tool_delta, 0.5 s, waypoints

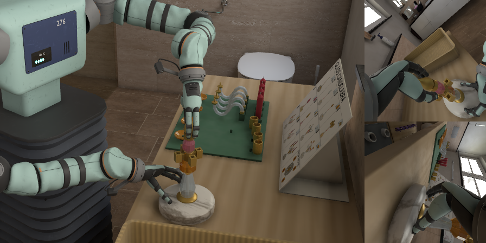R 0 781 1038, 74 59 -32, 45 -7 89, 79, tips 4 -6 104, 14 87 104, 3 85 105. L 32 576 1022, 0 100 1, -18 -1 98, 43, tips 13 -11 105, 20 -67 105, 6 -67 105. Base. Camera 818, 1 48 88, 100 -2 0

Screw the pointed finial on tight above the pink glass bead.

R504498505500501500499t509500501i504499501m500500500 L499498500500501383493t500495500i500505500m500505500 B500500500
